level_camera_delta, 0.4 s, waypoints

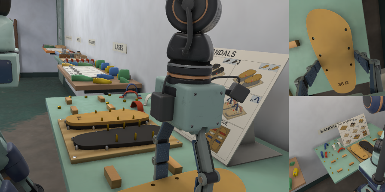R 66 240 352, 0 100 -1, 42 -1 -91, 103. Base. Camera 283, 1 23 97, 100 -5 0

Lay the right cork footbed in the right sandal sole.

R470470570501499500499 B500500500
